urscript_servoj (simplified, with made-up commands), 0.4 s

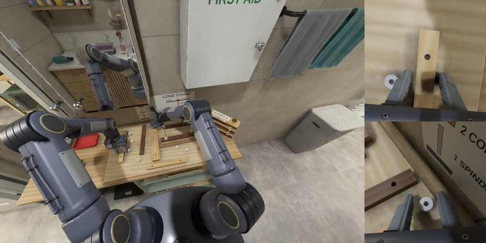R joints -17 75 -8 64 55 24 85, 662 98 34, 36 61 -71, 87 -50 0, 34. L joints 11 49 -1 88 -26 55 7, 474 290 27, -21 0 -98, 0 100 0, 40. Torso joints 512. Base. Camera 50 -14 742, 63 -13 -76, -20 -98 0
right: servoj([-0.3034, 1.3004, -0.1396, 1.1120, 0.9660, 0.4275, 1.4835])
right: rq_move(177)
left: servoj([0.1881, 0.8505, -0.0261, 1.5335, -0.4462, 0.9546, 0.1279])
left: rq_move(162)
set_torso([0.512])
set_base([0.000, 0.000, 0.0000])

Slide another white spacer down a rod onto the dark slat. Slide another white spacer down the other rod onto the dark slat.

right: servoj([-0.2981, 1.3091, -0.1345, 1.1074, 0.9679, 0.4234, 1.4753])
right: rq_move(230)
left: servoj([0.1882, 0.8494, -0.0261, 1.5335, -0.4458, 0.9545, 0.1278])
left: rq_move(216)
